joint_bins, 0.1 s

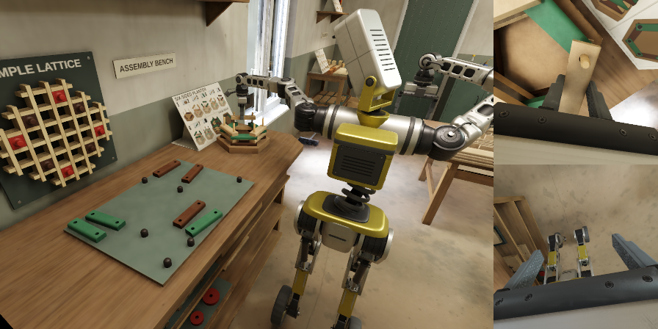R joints 129 39 -99 104 -57 98 -115, 378 -142 295, 0 0 -100, 0 -100 0, 110. L joints 99 32 95 47 77 89 41, 366 671 128, 0 -1 -100, 87 50 -1, 35. Torso joints 401. Base. Camera -911 -13 632, 78 39 -49, 46 -88 3

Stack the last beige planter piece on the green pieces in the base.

128 128 128 128 128 128 128 255 125 128 130 129 129 125 128 60 128 128 128 128
